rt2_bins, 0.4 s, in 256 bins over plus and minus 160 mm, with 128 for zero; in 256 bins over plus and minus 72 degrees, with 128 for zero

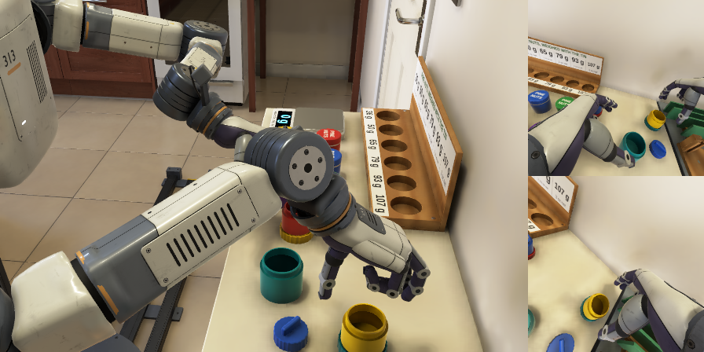R 624 -329 120, 0 0 -100, 100 2 0, 86, tips 15 -3 125, 24 97 125, 6 97 125, -10 40 66, -21 39 60. L 521 -136 136, 22 -73 -65, -96 -28 0, 94, tips 15 7 124, 24 -102 125, 6 -102 125, -10 -40 66, -22 -39 60. Base. Camera 480 -784 582, 3 84 -54, 100 -4 0

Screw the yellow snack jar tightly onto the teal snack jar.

0 132 130 114 128 128 128 27 128 128 128 128 128 128 128 128 128 128 128 128 128 128 128 128 100 98 110 122 135 5 128 128 128 128 128 128 128 128 128 128 128 128 128 128 128 128 128 128
